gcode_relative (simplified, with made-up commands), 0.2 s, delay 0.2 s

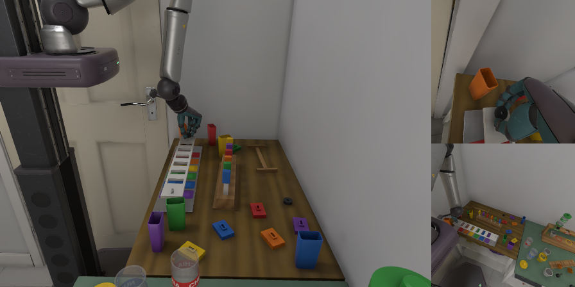R 373 166 70, -1 1 -100, 59 81 0, 18, tips 13 30 124, 24 61 125, 6 63 125, -10 43 56, -22 42 51. Camera 438 -843 493, 4 91 -42, 100 -4 1

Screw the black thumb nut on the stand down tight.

G91 G1 X0.0 Y-0.4 Z-1.0 A0.0 B0.0 C-22.0 S2.3
M100 (thumb) 0.9 0.1 0.9
